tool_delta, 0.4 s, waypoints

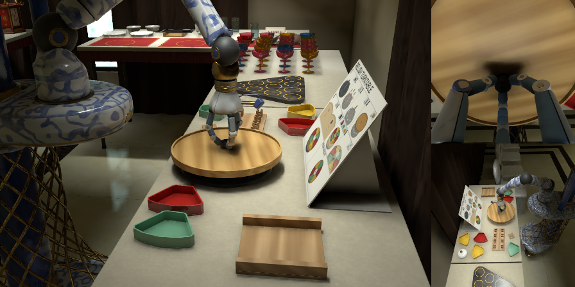R 18 495 1176, -1 100 0, -66 0 -75, 24, tips 0 -20 146, 18 10 146, -18 9 146. Base. Camera 574, -1 39 92, 100 2 0

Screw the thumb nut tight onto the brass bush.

R500501501500500499514t500492500i506504500m493505500 B499501500
